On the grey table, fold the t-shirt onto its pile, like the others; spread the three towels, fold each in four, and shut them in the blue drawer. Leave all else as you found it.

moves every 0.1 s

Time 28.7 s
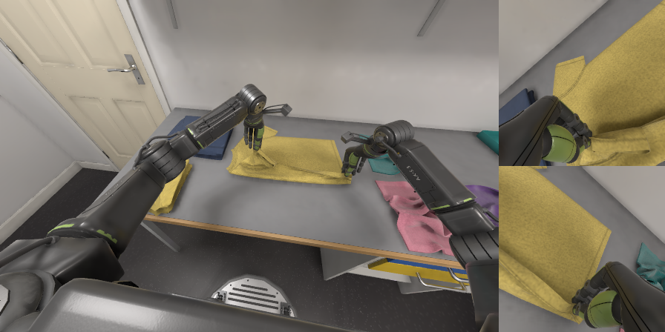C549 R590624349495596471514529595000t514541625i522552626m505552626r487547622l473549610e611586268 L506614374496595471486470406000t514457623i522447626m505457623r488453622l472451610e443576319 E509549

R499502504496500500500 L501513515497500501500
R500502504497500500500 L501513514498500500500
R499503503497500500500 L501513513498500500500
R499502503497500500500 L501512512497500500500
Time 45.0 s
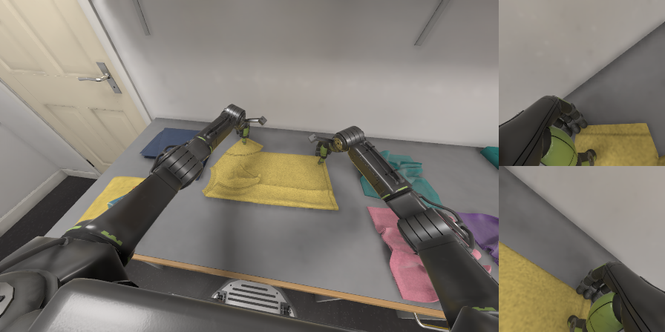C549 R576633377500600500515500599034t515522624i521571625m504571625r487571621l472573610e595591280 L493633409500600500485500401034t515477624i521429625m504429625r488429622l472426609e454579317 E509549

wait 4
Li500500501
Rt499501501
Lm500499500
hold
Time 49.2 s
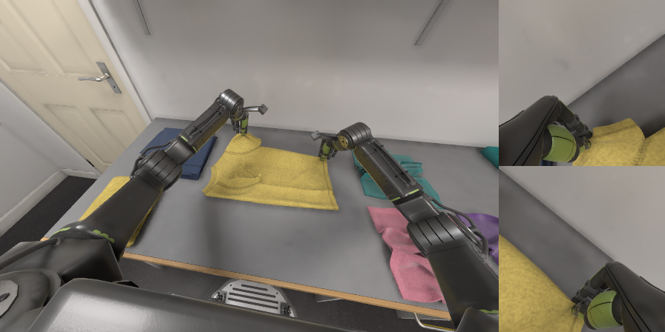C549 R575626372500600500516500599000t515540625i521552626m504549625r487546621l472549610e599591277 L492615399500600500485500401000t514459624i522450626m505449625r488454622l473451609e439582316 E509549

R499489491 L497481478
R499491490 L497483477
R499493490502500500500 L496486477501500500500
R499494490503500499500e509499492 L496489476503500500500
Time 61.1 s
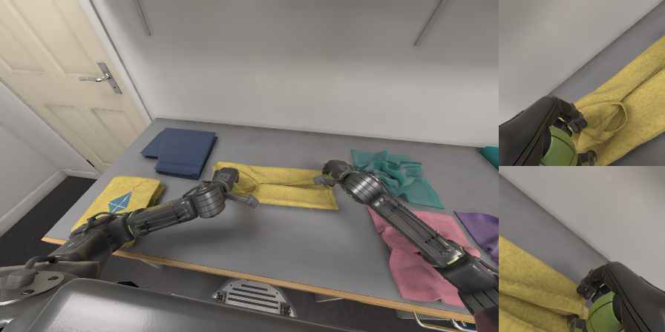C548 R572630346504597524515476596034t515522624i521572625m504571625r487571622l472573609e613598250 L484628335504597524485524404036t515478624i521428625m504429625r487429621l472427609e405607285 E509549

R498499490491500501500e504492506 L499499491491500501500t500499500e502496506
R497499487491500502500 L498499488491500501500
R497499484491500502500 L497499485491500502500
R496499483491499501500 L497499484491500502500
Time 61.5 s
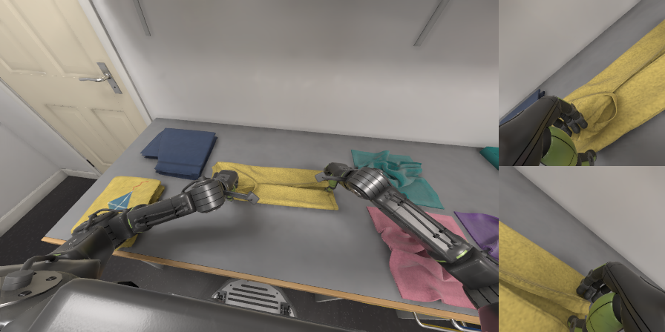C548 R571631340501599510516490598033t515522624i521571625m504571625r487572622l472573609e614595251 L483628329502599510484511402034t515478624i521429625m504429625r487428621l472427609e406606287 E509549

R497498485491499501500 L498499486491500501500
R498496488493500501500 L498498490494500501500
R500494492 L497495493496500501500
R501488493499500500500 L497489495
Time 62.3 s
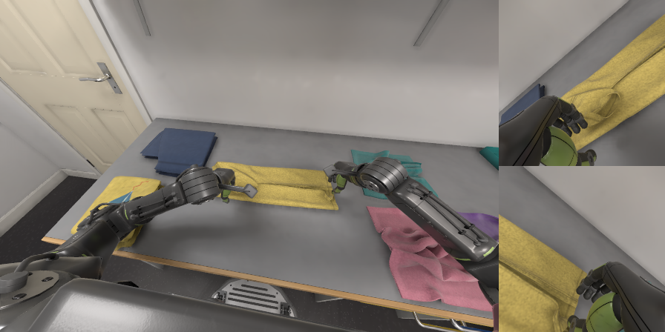C548 R572621333500600501515499599033t515522624i521571625m504571625r487572622l472573609e617590252 L481619324500600500484500401034t515478624i521429625m504429625r487428621l472427609e408604291 E509549

R504478498 L497479499
R501486499 L498487499
R500495499
L499499499
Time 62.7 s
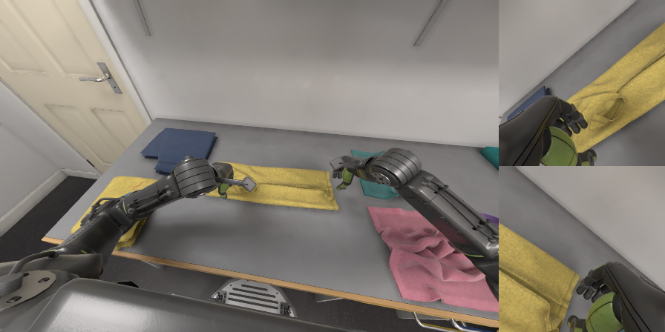C548 R573615333500600500515500599033t515522624i521571625m504571625r487572622l472573609e618588253 L480614323500600500484500401034t515478624i521429625m504429625r487428621l472427609e409603294 E509549

hold
Rt500498500i500502500m500502500r500502500l500502500 L501499499t500502500i500498500m500498500r500498500l500498500
R500498503500496500500 L509499500500504500500
R500497506500491500500l500502500 L518499500500509500500
R501497508500488500500 L523499500500512500500e511498509
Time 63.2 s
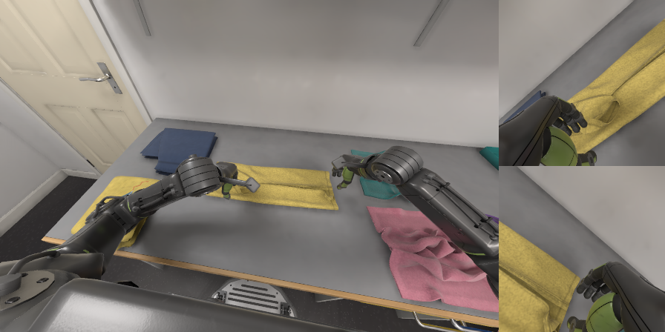C548 R574615334500600500509500600037t515521624i521573625m504573625r487573622l472575609e619587253 L484613324500600500478500402037t515479624i521427625m504427625r487427621l472425609e412603295 E509549

R501497509500487500500 L526500499500513499500e512498509
R500497510500487500500 L528499499500513499500
R499497510501486500500 L530499499500514500500
R499497510501484500500 L532499500501516500500
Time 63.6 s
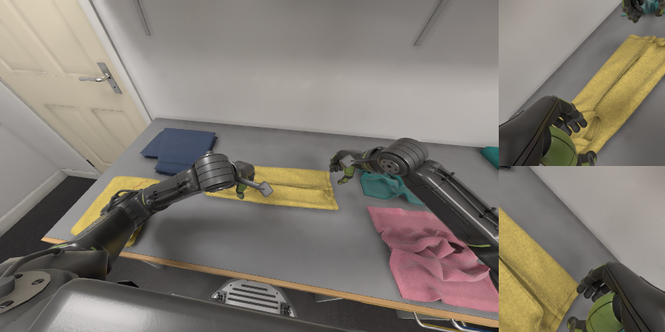C548 R574614339500600500488500599037t515521624i521573625m504573625r487573622l472575609e619586254 L496613324500600500458500409038t515479624i521427625m504427625r487426621l472425609e419602300 E509549

R500497510500483500500 L533499499500517499500
R500498511500483500500 L534498499500517499500
R500499511501483500500 L536499499500518500500
R500498510501482500500 L537499499500518499500
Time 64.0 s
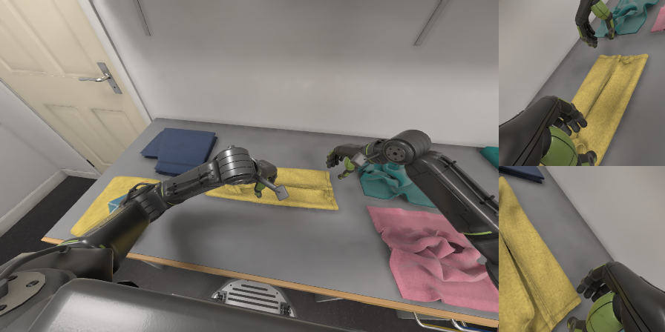C549 R574614344500600500463500593037t515521624i521573625m504573625r487573622l472575609e618584257 L512614323499600500436499423038t515479624i521427625m504427625r487426621l472425609e429601304 E509549

R499499510500481500500 L538499498500518499500
R499499510500481500500 L539499498501519499500
R499500510500481500500 L539500498501519499500
R499501511501481500500 L540501498500518499500
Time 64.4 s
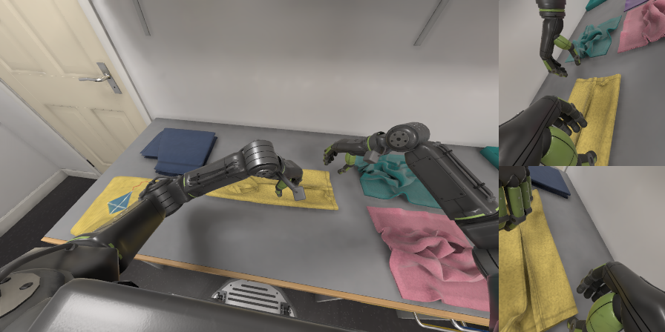C549 R574614349500600500438500578037t515521624i521573625m504573625r487573622l472575609e615584263 L530614323500600500417500445038t515479624i521427625m504427625r487426621l472425609e440599308 E509549

R498502511501481499500 L541502498500518500500
R499503510500482499500 L540503497500518500500
R499504509500483500500 L538504497500517499500
R498505507501483500500 L535505497500517499500
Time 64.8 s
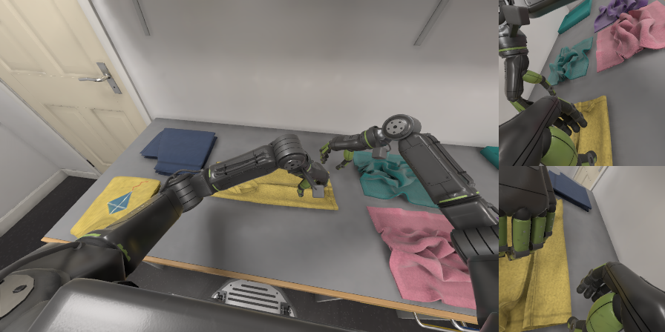C549 R574616353499600500419500558037t515521624i521573625m504573625r487573622l472575609e610583271 L548616322499600499405499470038t515479624i521427625m504427625r487426621l472425609e454595309 E509549

R498505505501483499500 L532505498500516499500e524485504
R498506504500484499500 L529506498501515499500e520480507
R497507503500486500500 L525507499501514499500e518481505
R497510501500491500500 L520509499500510499500e516485503
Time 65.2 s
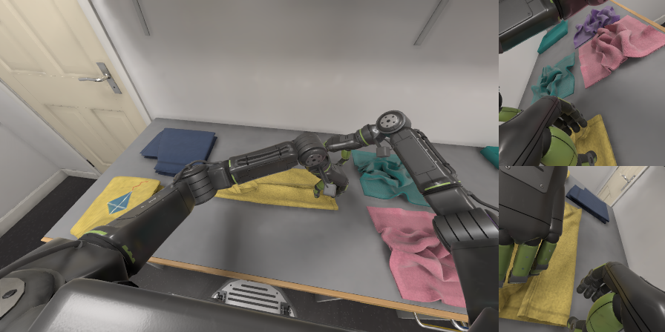C549 R573619356500600500407500537037t515521624i521573625m504573625r487573622l472575609e605583277 L561619321499600500400499493038t515479624i521427625m504427625r487426621l472425609e464587311 E509549

R498512500500495500500 L517512499500505499500e514489501
R498516499 L514516499e512492500
R498516499 L511516499e510494499
R499510499501500499500 L505510499e506498499
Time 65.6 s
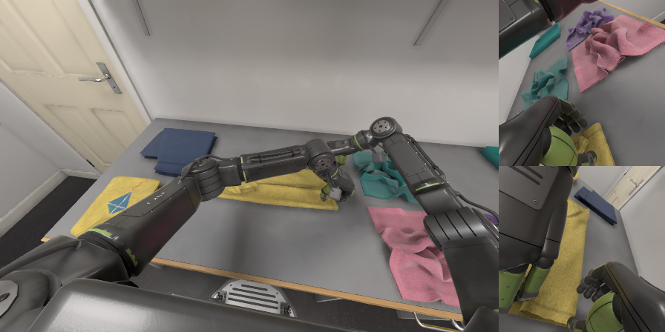C549 R573626356499600500405499532037t515521624i521573625m504573625r487573622l472575609e603585278 L568626321500600500400500498038t515479624i521427625m504427625r487426621l472425609e469583311 E509549

R499503499 Le503499500
L499499499
hold
hold
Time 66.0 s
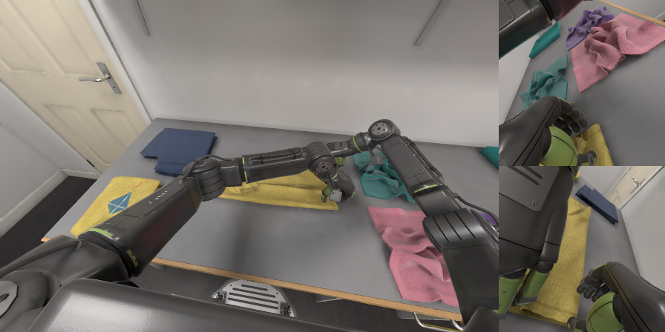C549 R573627356500600500405500532037t515521624i521573625m504573625r487573622l472575609e603585278 L569627321500600500400500498038t515479624i521427625m504427625r487426621l472425609e470583311 E509549

R498501499 L498501499
R498504498 L498504499e500498501
R497506498 L498506499e499496502
R497506498 L498507499e499497502
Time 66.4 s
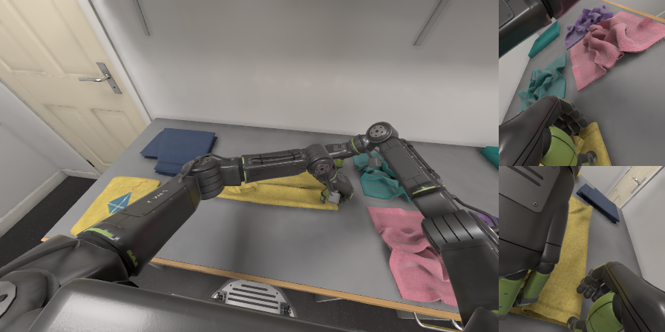C549 R572630355500600500405500532037t515521624i521573625m504573625r487573622l472575609e602586277 L568630321500600500400500498038t515479624i521427625m504427625r487426621l472425609e469582312 E509549

R497507497 L497508499e499498501
R497507497 L497507499e499498501
R497506498 L498506499e500498501
R497506498 L498505499e501498501
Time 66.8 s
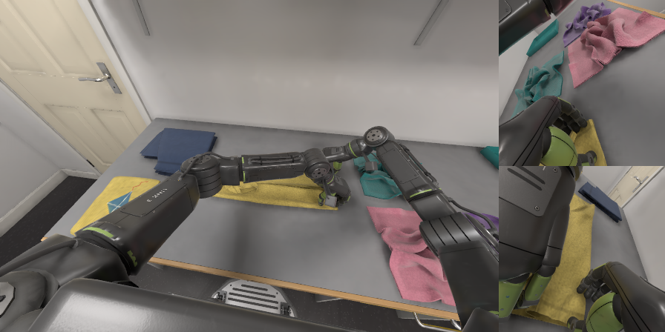C549 R572633355500600500405500532037t515521624i521573625m504573625r487573622l472575609e602588276 L568633321500600500400500498038t515479624i521427625m504427625r487426621l472425609e468581313 E509549

R498503498 L498502499e501497501
Le501499500
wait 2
Rt501500501i501501501
hold
R498501499t501505500i500496500m500496500r500494500l500494500 L497501499t500495500i500504500m500505500r501505500l500506500
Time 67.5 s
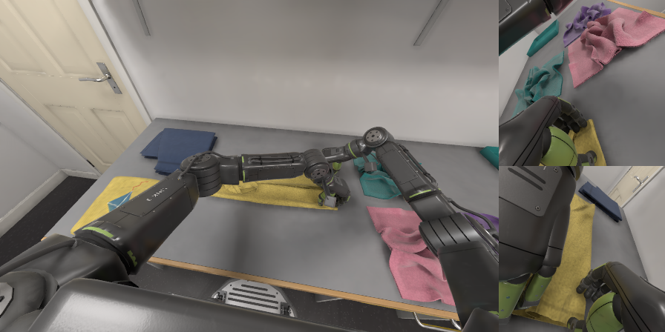C549 R572633355500600501405500532037t515520625i521572626m504573625r487573622l472575609e602588277 L568633321501600500400501498037t515479624i521427625m504427625r487427621l472425609e468581313 E509549

R496502499i500494500 L496501499
R495502500t500506500i500494500m500496501r500494500 L495501499t500495500i500505500m500505500r500505500l500506500
R494502500i500494500m500496501r500494500l500495500 L494501500t500495500i500505500m500505500r500505500l500505500
R494502500t500505500i500493500m500496501r500494500l500495500 L494501500i500505500m500505500r500505500l500505500
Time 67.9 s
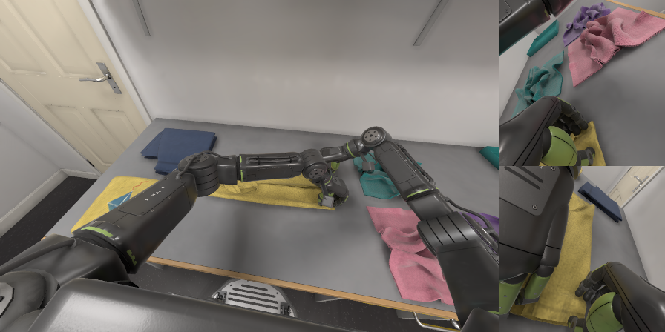C548 R570633356500600501405500532029t514523625i521566626m504567626r487565622l472568609e601588277 L566633321501600500400501498026t515473624i521433625m504433625r488433621l472433609e467581314 E509549

R494502500t500507500i500493500m500494500r500494500l500495500 L494501500t500496500i500505500m500505500r500505500l500505500
R494502500t501508499i500493499m500494499r500494499l501495500 L494501499t500496500i500505500m500505500r500505500l500505500
R494502500t501508499i500493499m500494499r500494500l501495500 L494501499t500496500i500505500m500505500r500505500l500505500
R494502500t501503500i500494500m500494500r500494500l500495500 L494502500t500496500i500506500m500505500r500505500l501505500
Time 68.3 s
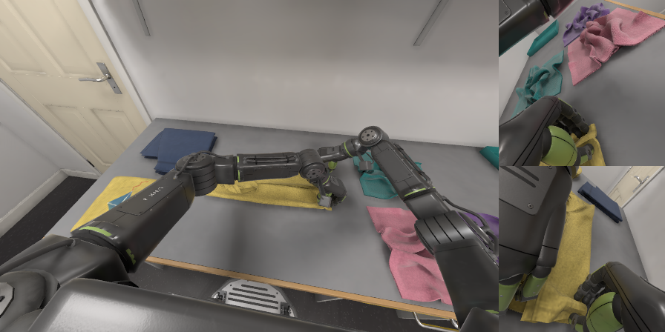C548 R568633356500600500405500532017t515527625i521558625m504560625r487558622l473561609e601588278 L565633321501600500400501498016t515468624i521438626m504438626r488440622l472439609e465581314 E509549

R495502500t500502500i500495500r500495500l500495500 L494502500t500496500i500506500m500506500r500505500l501505500
R496502500i500495500m500495500r500494500l500495500 Lt500496500i500506500m500506500r500505500l500505500
Ri500494500m500494500r500494500l500495500 L496502499t500495500i500507499m500506499r500505500l500504500
Rm500494500r501494500l500495500 Lt500495500i500508499m500507499r500505500l500505500
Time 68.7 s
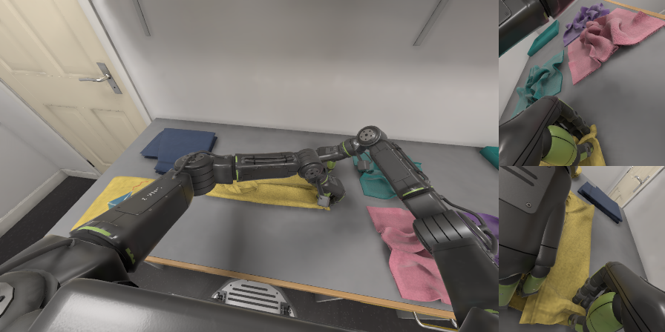C548 R567633356500600501405500532013t515525625i521552626m504554626r487550622l472555609e600588278 L564633321501600500400501498009t515466625i521442626m504443626r488445622l472445609e464581314 E509549

Ri500494499m500494500l500495500 Lt500494499i500508499m500507499r500505500l500505500
Rm500494499l500495500 Lt500493499i500503499r500506500l500505500
Rt501516497i499494498m501497499 Lt500497499m501507499r500506500l500504500
Rt503534489i498487494m501493496r500499500 Lt501489496i499509497m501504498
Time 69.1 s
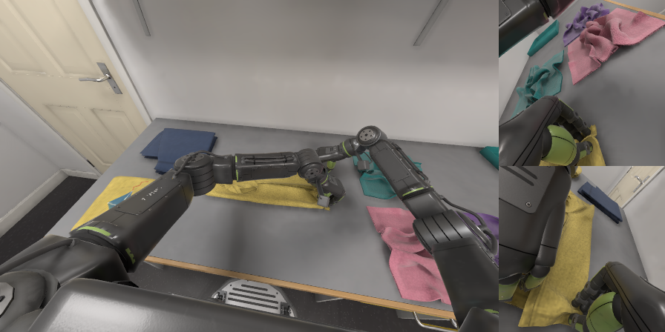C548 R567633356500600500405500532004t515529625i521547624m504548625r488548622l472550609e600588279 L564633321501600500400501498005t514465625i521444626m504447626r487451622l472451609e464581314 E509549

Rt506547478i497479489m501490494 Lt504472488i498518493m501508496
R498502499t507546475i496477487m501488493 Lt506458477i498526488m501511493
Rt506545475 Lt507455473i498527486m501513492
Rt507545475m501487493 Lm501513493
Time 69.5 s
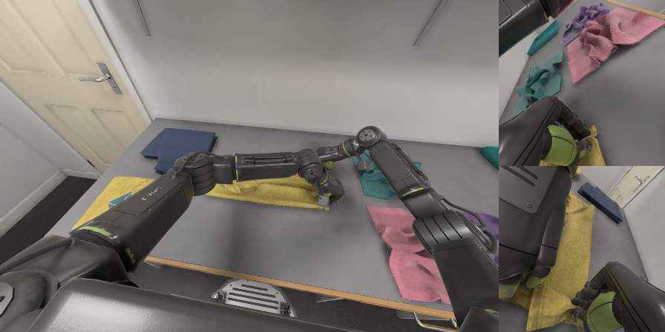C548 R567633356500600500405500532000t514533624i521548625m505548625r488547622l472549609e600588278 L564633321501600500400501498001t515462624i521446626m505447625r487452622l472451609e464581314 E509549

Rt507545475i496476486
Ri496475486m501486493
Rt507545475
Rm501486492
Rt507546474
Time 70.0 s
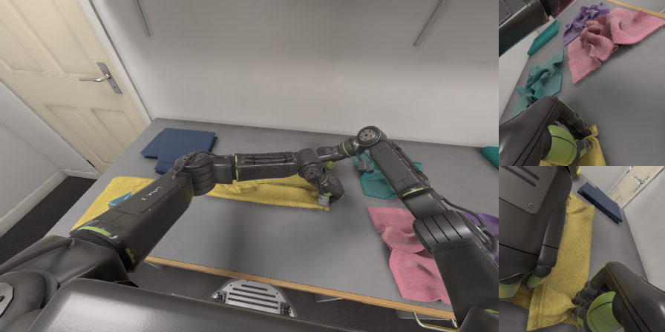C548 R567633356500600500405500532000t515534624i522549625m503548626r488547622l472549609e600588278 L564633321501600500400501498001t515462624i522446626m505447626r487452622l472451609e464581314 E509549

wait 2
R498497499 L498497499
R497490499 L497490499
R496484500 L496484499e497488505
R496480500500500500500 L494480498e496484507
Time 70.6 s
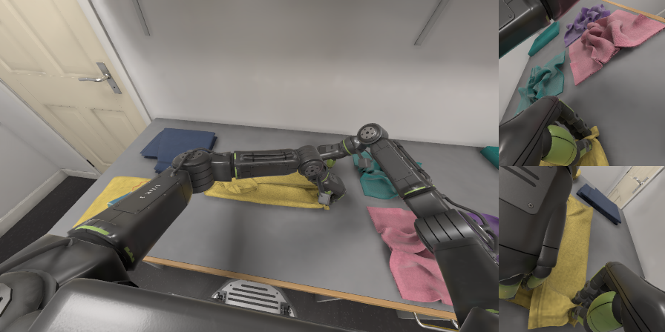C549 R566630356500600500405500532000t515536624i522549625m503548626r488547622l472549609e600587278 L563630321500600500400500498001t515462624i522446626m505447626r487452622l472451609e463579315 E509549

R495479499 L493479498
R494478499 L493478499
R493477499 L493477499
R492477500e501489505 L491477500
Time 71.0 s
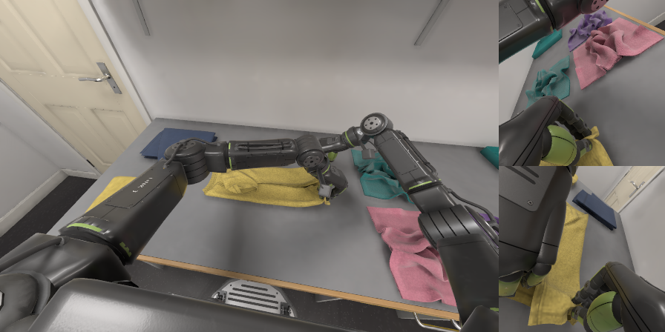C549 R564621356500600500405500532000t515536624i522549625m503548626r488547622l472549609e601584280 L560620321500600500400500498001t515462624i522446626m505447626r487452622l472451609e460573318 E509549

R490475500 L489476500
R488475500 L488475500
R485475501 L486476500
R483475501 L484476501
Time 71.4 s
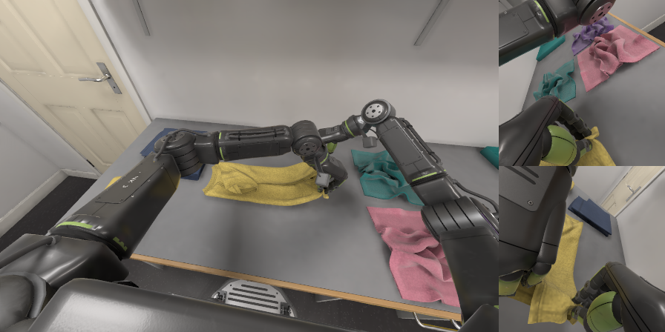C549 R559610357500600500405500532000t515536624i522549625m503548626r488547622l472549609e601580282 L555610322500600500400500498001t515462624i522446626m505447626r487452622l472451609e456569320 E509549

R482477501 L482477501
R482479502 L482479501
R481481502500500499500 L481481501500501499500
R480482501500500498500 L480482501499501498500
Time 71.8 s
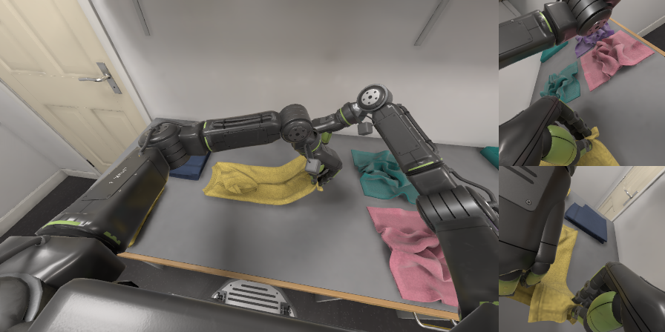C549 R552601358500600500405500532000t515536624i522549625m503548626r488547622l472549609e598576286 L548601323501600500400501498001t515462624i522446626m505447626r487452622l472451609e448565321 E509549

R480484501500500497500 L480484502499500498500
R479485502500500497500 L479485502499500498500
R479487502499500498500 L479487501500500498500e478496500
R479488501499500498500 L479488501500500497500e477497499
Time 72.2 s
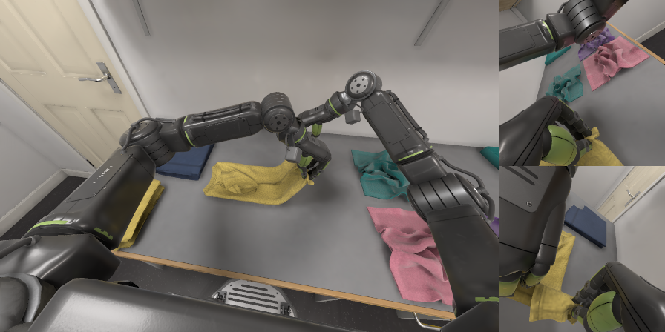C549 R543595359504600499405504532000t514536624i522549625m503548626r488547622l472549609e593573291 L539595324504600499400504498001t515462624i522446626m505447626r487452622l472451609e439563321 E509549

R480489501500500498500 L480489501e478499498
R481490501500500498500 L481491501499500498500e482499498
R482493501500500498500 L482493501
R484494501500500498500 L484493501500500499500
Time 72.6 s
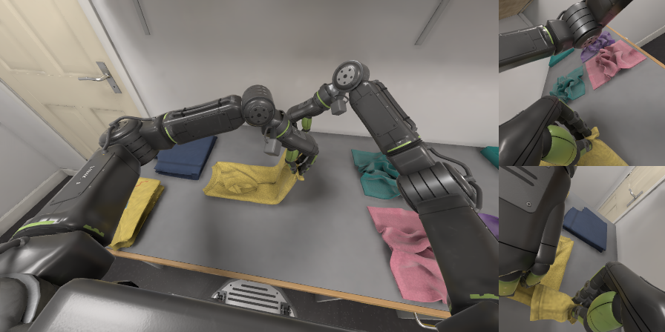C549 R535591360507600499406507532000t514536624i522549625m503548626r488547622l472549609e588569295 L531591325507600498400507498001t515462624i522446626m505447626r487452622l472451609e431562320 E509549

R489495500 L490495501500500499500
hold
R500499499
hold
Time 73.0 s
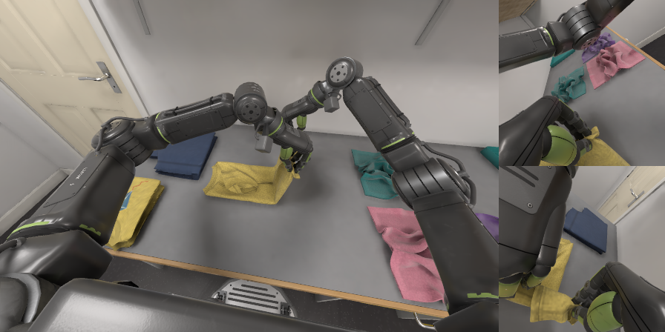C549 R533590360508600499406508532000t514536624i522549625m503548626r488547622l472549609e586568296 L529590325508600498400508498001t515462624i522446626m505447626r487452622l472451609e428562320 E509549

hold
hold
L499499498
hold
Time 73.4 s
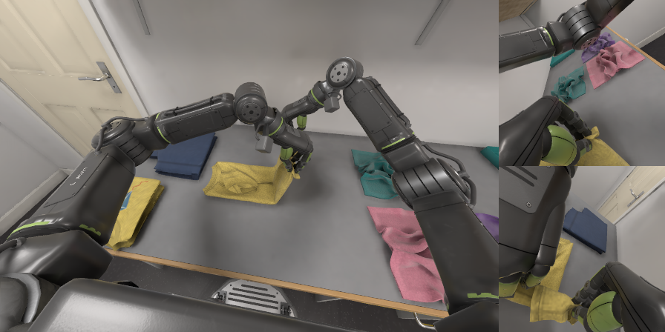C549 R533590360508600499406508532000t514536624i522549625m503548626r488547622l472549609e586568296 L529590325508600498400508498001t515462624i522446626m505447626r487452622l472451609e428562320 E509549

hold
hold
B500507500
B499520500
L496499499500500499500 B499535499
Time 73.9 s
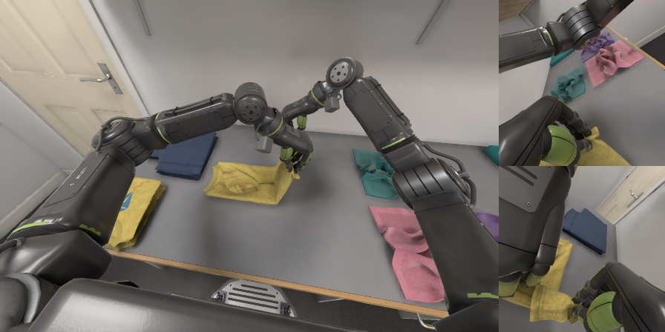C549 R532590360508600499406508533000t514536624i522549625m503548626r488547622l472549609e583568296 L528590325508600498400508498001t515462624i522446626m505447626r487452622l472451609e425562320 E509549

B498544499
B498546500
B499539500
B499526500
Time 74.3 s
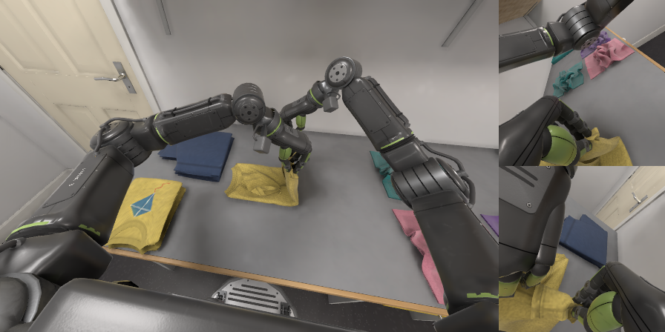C549 R533590360509600499406509532000t514536624i522549625m503548626r488547622l472549609e588568296 L529590325510600498400510498001t515462624i522446626m505447626r487452622l472451609e430562320 E509549

hold
hold
hold
hold
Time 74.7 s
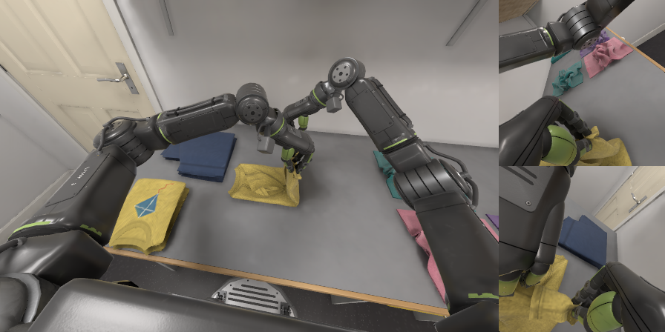C549 R533590360508600499406508533000t514536624i522549625m503548626r488547622l472549609e586569296 L529590325508600498400508498001t515462624i522446626m505447626r487452622l472451609e428562320 E509549

hold
hold
hold
hold
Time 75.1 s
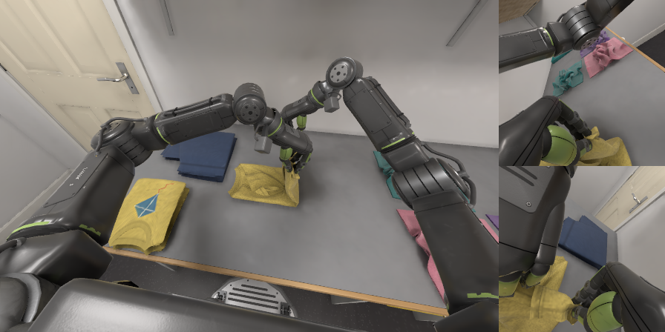C549 R533590360508600499406508532000t514536624i522549625m503548626r488547622l472549609e586568296 L529590325509600498400509498001t515462624i522446626m505447626r487452622l472451609e428562320 E509549

hold
hold
hold
R493501499500500499500 L493501500500500499500
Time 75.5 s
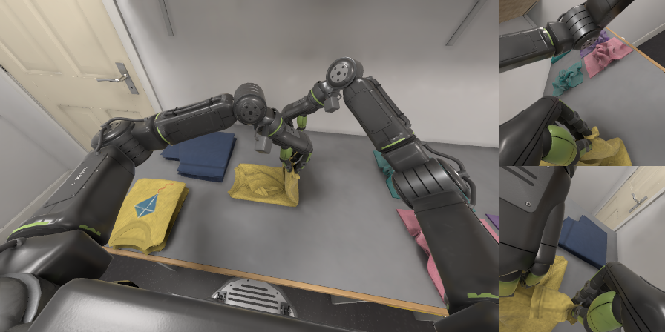C549 R533590360508600499406508532000t514536624i522549625m503548626r488547622l472549609e586568296 L529590325509600498400509498001t515462624i522446626m505447626r487452622l472451609e428562320 E509549

R486503500500500498500 L486503501
R482505501500500498500 L482505501500500498500
R481506501500500498500 L481506501500500497500
R481508501500500497500 L480508501
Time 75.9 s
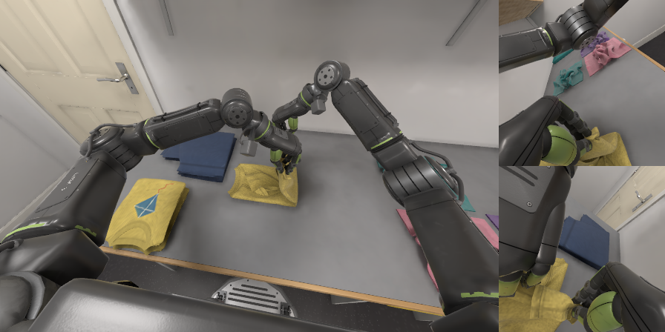C549 R526593361511599498406511532000t514536624i522549625m503548626r488547622l472549609e581569298 L522593326512599498401512498001t515462624i522446626m505447626r487452622l472451609e420566317 E509549

R481509501500500497500 L480509501500500498500
R480510501500500497500 L480510502499500497500
R480511501500500497500 L479512502499500497500
R480513501500500497500 L479513502500500497500
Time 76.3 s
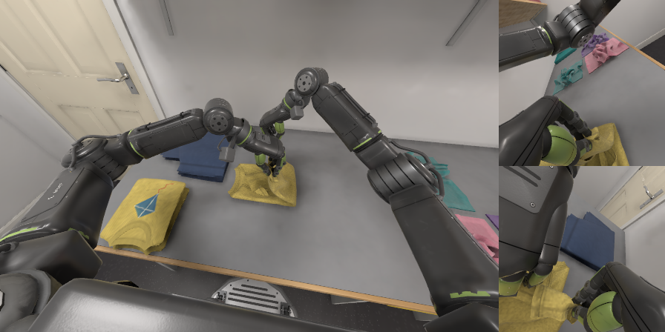C549 R518598362516599498407516532000t514536624i522549625m503548626r488547622l472549609e575569300 L513598327516599497401516498001t515462624i522446626m505447626r487452622l472451609e411570312 E509549

R480514501500500497500 L480514501500500497500
R480516500499500496500 L480516501500500496500
R481517501499500496500 L480518501500500496500
R482518501500500496500 L481519501499500496500
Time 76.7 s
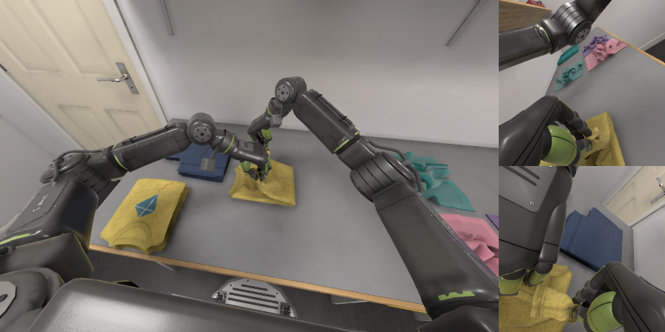C549 R509605363522598496408522532000t514537624i522550625m503548626r488547622l472549609e566570302 L505605328522598497402522498001t515462624i522446626m505447626r487452622l472451609e401575305 E509549

R484519501500500496500 L483519502499500496500
R486520500500500496500t508542475 L485520502499500497500e485506486
R488519500500500497500e486498502 L487519501500500497500
R490519500500500497500e487495503 L489519501500500497500
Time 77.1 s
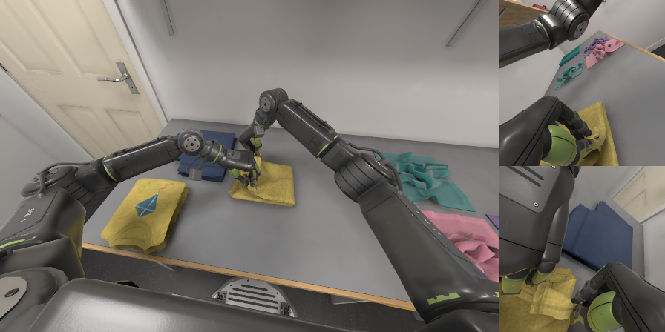C549 R503614363527596496409527532000t513538623i522550625m503548626r488547622l472549609e559571303 L498614329527596496404527498001t515462624i522446626m505447626r487452622l472451609e395578299 E509549

R491518500500500497500e487495502 L491519501500499497500
R492517500500499497500e487496501 L492518500500500497500
R494516500500500497500e488496501 L493517500500500497500
R495515499500500498500e490496501 L495516500499500498500
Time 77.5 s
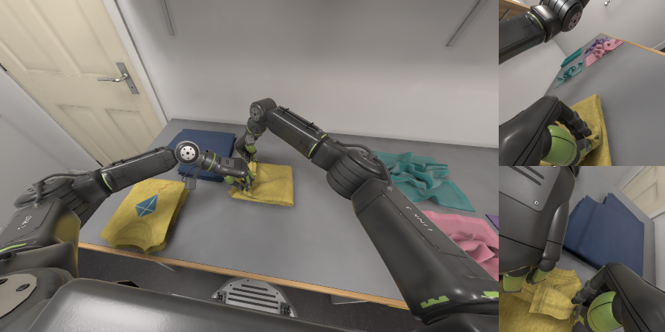C549 R499622364532594495411532531000t513538623i522549625m503548626r488547622l472549609e554569304 L494622330532595495405532497001t515462624i522446626m505447626r487452622l472451609e392582294 E509549

R496513499500500499500e490497501 L497513500499500498500
R499507499 L499507500
L500502499
hold
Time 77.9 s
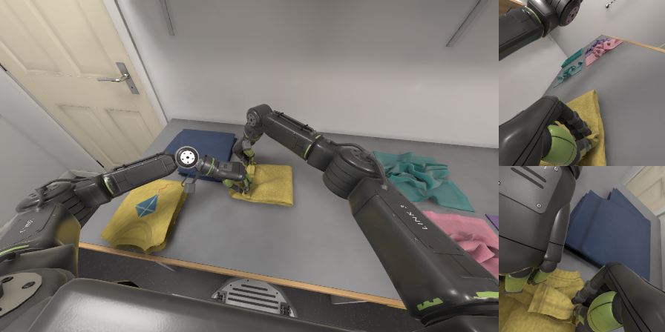C549 R498626364533594495411533531000t513538623i522549625m503548626r488547622l472549609e552569304 L493627330534594494406534497001t515462624i522446626m505447626r487452622l472451609e392584293 E509549

hold
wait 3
R501499498
hold
hold
